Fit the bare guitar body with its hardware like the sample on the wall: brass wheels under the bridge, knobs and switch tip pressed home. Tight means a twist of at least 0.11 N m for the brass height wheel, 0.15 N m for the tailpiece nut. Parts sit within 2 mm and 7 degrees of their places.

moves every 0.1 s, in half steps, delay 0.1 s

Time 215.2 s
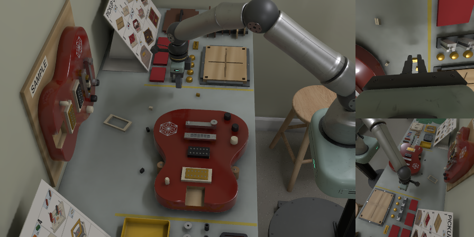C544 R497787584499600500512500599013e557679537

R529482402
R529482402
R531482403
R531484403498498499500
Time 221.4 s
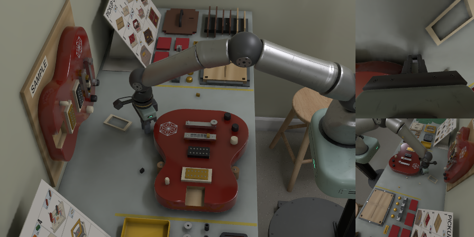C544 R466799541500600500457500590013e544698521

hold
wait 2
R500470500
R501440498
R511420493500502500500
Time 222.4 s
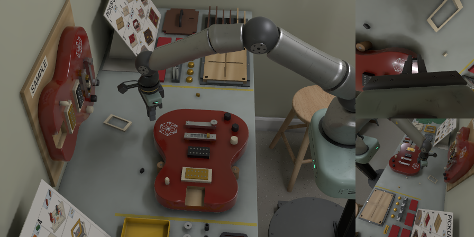C544 R477778536500600500467500595013e555679515

R596486454500530500500
R598492453500530500500
R596494452499532497500
R596494452499532497500
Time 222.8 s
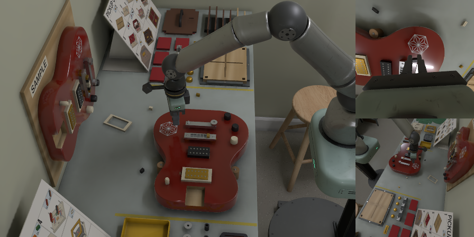C544 R498776526499600500491500600013e570664508

R594496453501528498500
R574508466501522498500
R547520477500516500500
R521516489
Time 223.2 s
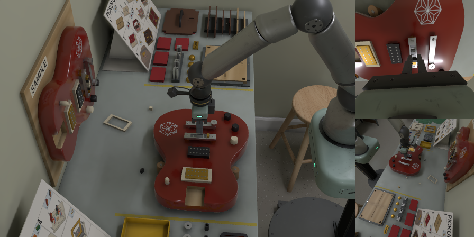C544 R515778518500600500509500600013e580658504

hold
hold
R499500502
hold
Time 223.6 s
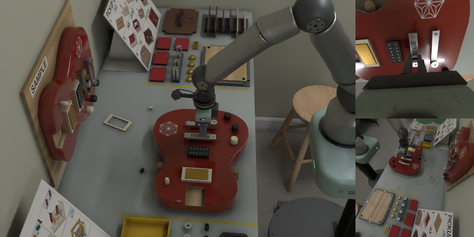C544 R516778517500600500509500600013e580658504

R500506500
R500514500
R500514500
R500508500
R500506500
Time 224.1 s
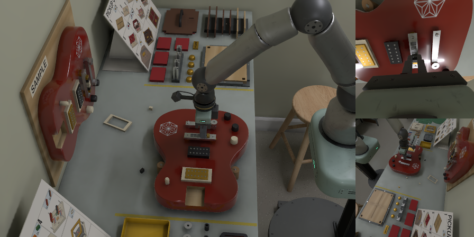C544 R516781517500600500509500600013e579659504

R500508500e492504493
Re494504493
hold
R500500500
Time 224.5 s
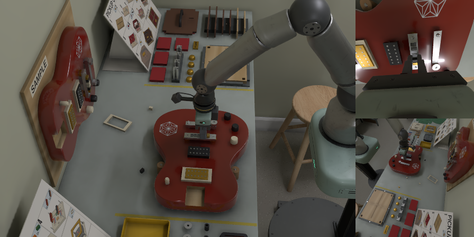C544 R516782517500600500509500600013e578659503

hold
R500500500500500500510
R500500500498500499506
hold
hold
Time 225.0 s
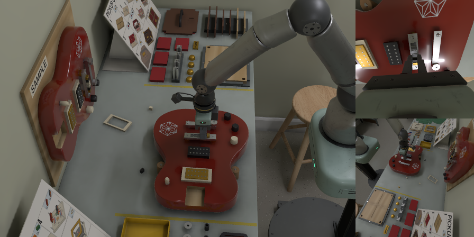C544 R516782517500600500509500600013e578659503

hold
hold
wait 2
R497474503500498500500
R490448509500494500500
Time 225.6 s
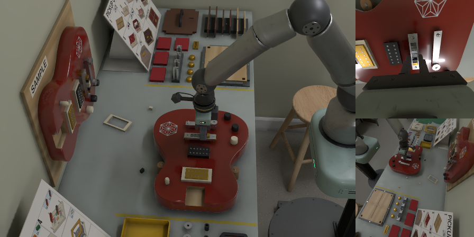C544 R516781517500600499509500600019e579658504

R472448530500478500500
R454466551500460500507
R440492565500452500500
R436514570500448500500
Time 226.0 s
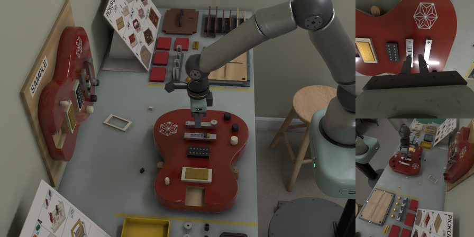C544 R508772526500600500487500599026e576659510

R433530571500444500500
R435532572500444500500
R435532572502446501500
R433534571499446502500
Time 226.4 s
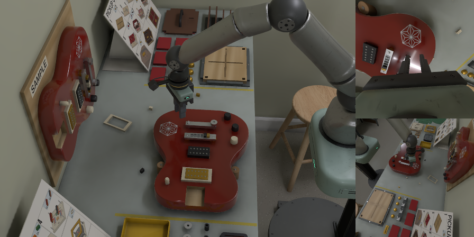C544 R493778542501600500447501585026e563670521

R433532571499444502500
R435532572500444500500e452568550
R434532570500444500500
R435534566499448502500
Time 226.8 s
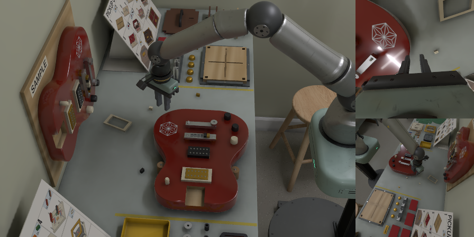C544 R478785558501600500417501555026e552686533

R453538553501460503500
R471538532501474503500
R484524513
R496508505500498500500
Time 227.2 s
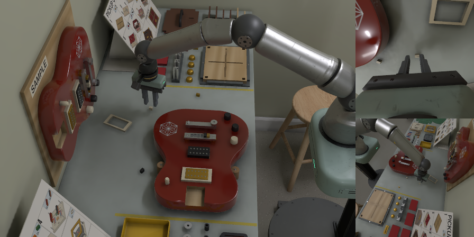C544 R469793567500600500405500531026e547698540

R500498500
hold
R500502500
R500516500
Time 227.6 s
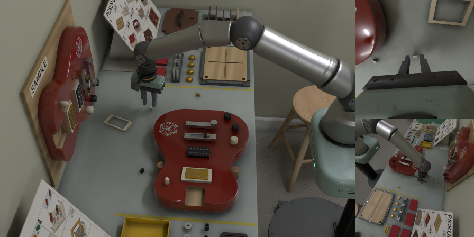C544 R469793568500600500405500531026e547698540

R500532500500502500500
R500532500
R500520500
R500510500
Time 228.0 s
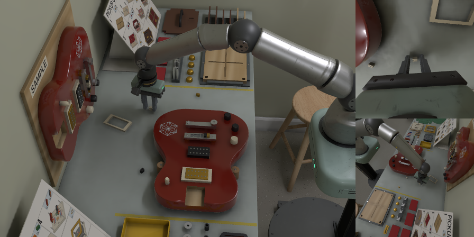C544 R469799568500600500405500532026e545701541

hold
hold
R500500500500500500474
hold
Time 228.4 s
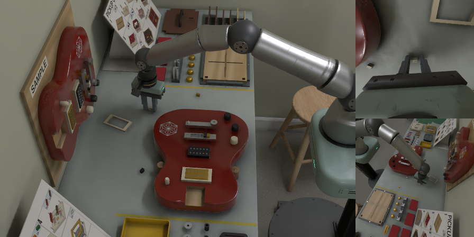C544 R469799568500600500405500532013e545701541

hold
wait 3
R503470497500502500500
R508442490500506500500
R522428476502518501500
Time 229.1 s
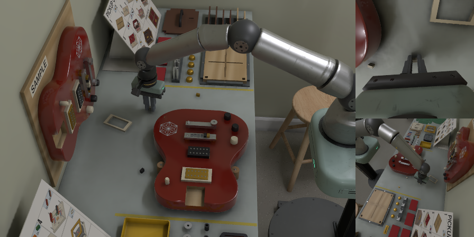C544 R469795567500600500406500533013e547697540

R537434458500532500500
R552446440500546500500
R562462431500554500500
R566472424500558500500
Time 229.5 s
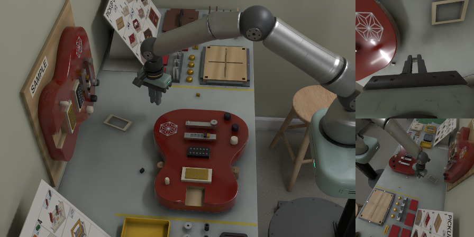C544 R479782557499600500419499558013e556679530

R569478423499560497500e544442433
R568480420499560497500
R568480420501560498500
R569478423500560500500
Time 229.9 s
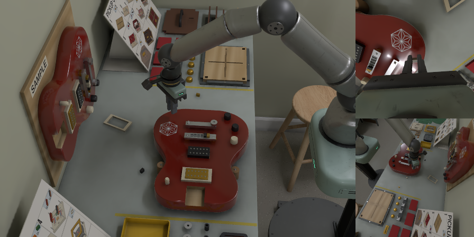C544 R494777539500600500453500588013e567666515

R567480422500558500500
R565486426501556498500
R559498432499552497500
R541518453498536499500
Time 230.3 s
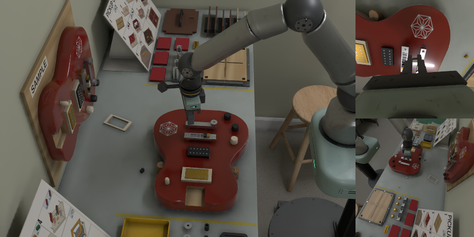C544 R509773522500600500496500600013e579658505

R519532477500520500500
R507524492
hold
R500500500
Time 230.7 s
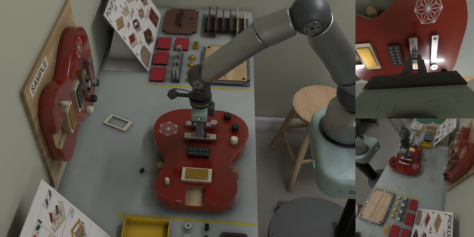C544 R513778518500600500509500600013e579659503

hold
hold
hold
R500508500
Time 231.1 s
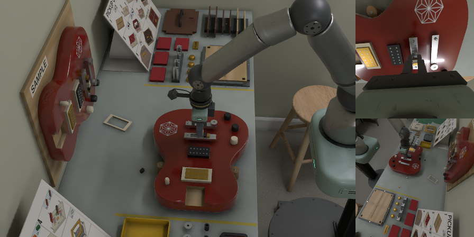C544 R513778518500600500509500600013e579659503

R500514500
R500514500
R500508500
R500506500
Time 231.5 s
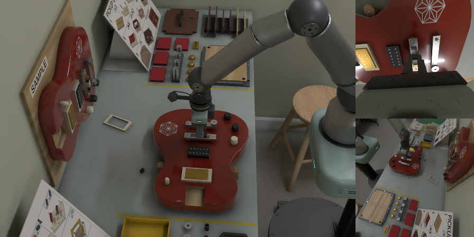C544 R513781518500600500509500600013e577660503

R500508500
hold
hold
R500502500500500500510
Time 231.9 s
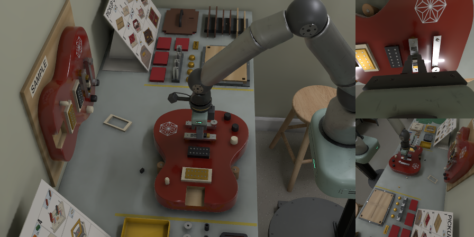C544 R513782518500600500509500600013e576660503

R500500500500500500506
hold
hold
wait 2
R499474504500504500500
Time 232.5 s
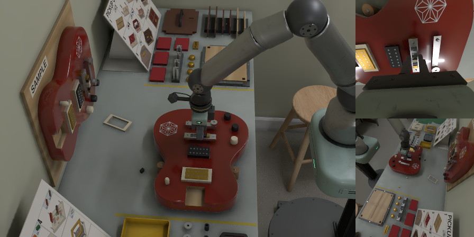C544 R513782518500600500509500600019e576660503

R498448510500514500500
R498444529499542497500
R495458547498570495500
R491482559498586495500
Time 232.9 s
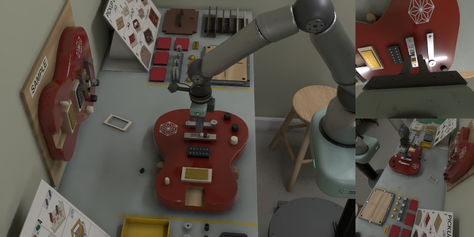C544 R512772522501600499532500595019e580657504

R492502561498590495500e472520496
R491514560497590497500
R491518559497590497500
R490520562494590498500
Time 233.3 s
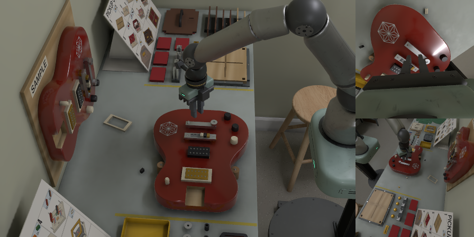C544 R511773536503600495585500552019e573662505

R491520560494590498500
R491518560496588501500
R491520560496588501500
R490522562496590501500e467530509
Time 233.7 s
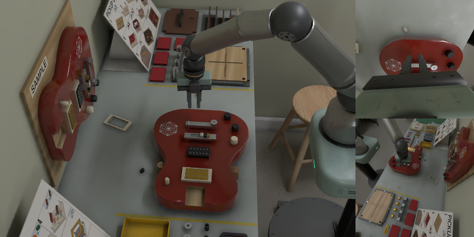C544 R508777549498600490599500486019e566668508

R488526562497588503500e467532509
R489538553497576503500e465534513
R492552544497562503500
R495554524499536502500
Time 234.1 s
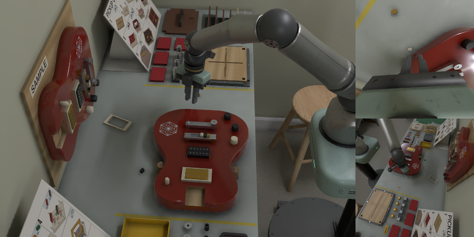C544 R506784562491599490572499430019e558676511

R500548506
R500528500
hold
hold
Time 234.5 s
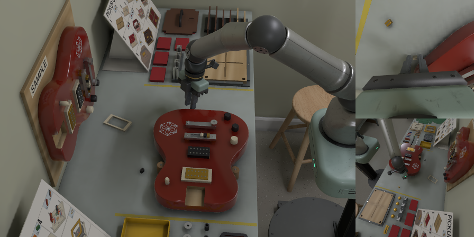C544 R506793564490599491564500423019e555679512

hold
R500518500500502500500
R501536498500504500500
R495534496
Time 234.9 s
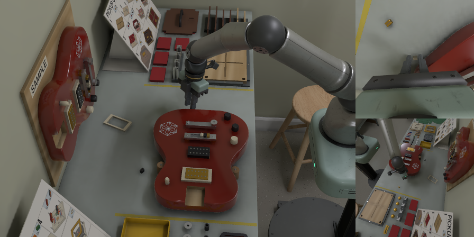C544 R506795564489599491563500422019e554681513

R490518492
R488508491
R491504490
R494500493
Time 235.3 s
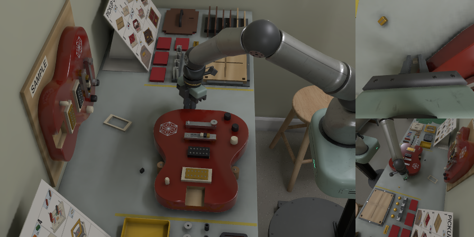C544 R504799562489599491563500422019e552683512

hold
hold
R500500500500500500481
hold
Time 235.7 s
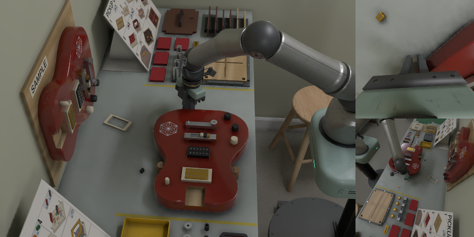C544 R503799562489599491563500422014e552683512

hold
hold
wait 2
R507478505
R512454509
